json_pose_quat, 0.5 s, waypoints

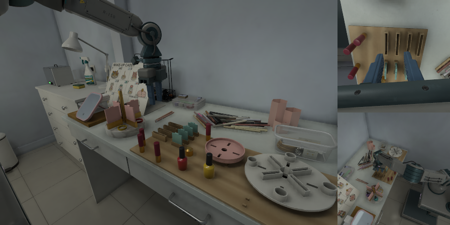R 611 47 163, 1 0 -100, 100 9 0, 34. Base. Camera 177 -368 349, 72 59 -37, 61 -79 -7
{"arm": {"position": [0.611, 0.047, 0.163], "rotation": [0.003, 0.675, 0.738, 0.000], "gripper": 0.034}, "base": [0.000, 0.000, 0.000]}

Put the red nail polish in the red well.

{"arm": {"position": [0.512, -0.122, 0.126], "rotation": [-0.001, 0.457, 0.889, -0.001]}}
